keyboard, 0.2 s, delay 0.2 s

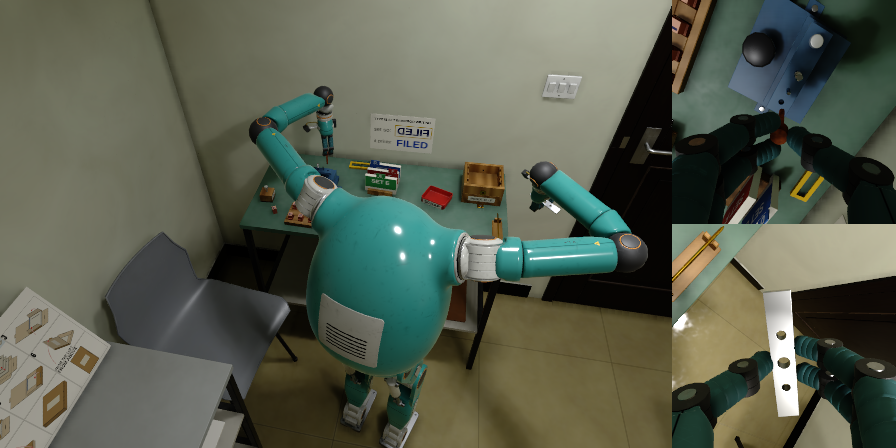R 624 1033 1113, 37 83 43, 71 -54 44, 13, tips 0 -16 145, 12 14 147, -12 15 147. L -83 1083 1498, -1 100 -1, -23 0 97, 3, tips 0 10 146, 12 -11 147, -12 -9 147. Base. Camera 1257, -3 70 71, 100 4 0

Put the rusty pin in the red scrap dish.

R> x13 L> d15 r10 s4 i2 e8 x3
